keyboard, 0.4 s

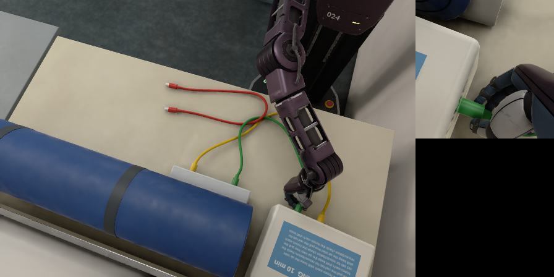R 217 838 69, 35 74 -58, -64 64 43, 14, tips 13 29 104, 20 56 106, 5 54 105, -8 34 50, -18 34 45. Base. Camera 898, -5 95 31, 100 5 0

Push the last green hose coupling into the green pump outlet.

> z13 thumb 0 -2 0 index 0 2 0 middle 0 1 0 ring 0 0 1 little 0 0 2
